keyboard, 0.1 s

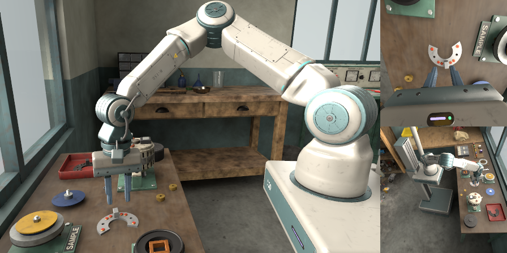R -173 356 599, -2 100 -1, -93 -2 -36, 32. Base. Camera 412, 1 27 96, 100 -2 0

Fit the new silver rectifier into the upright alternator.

> a3 f9 s2 q1 l1
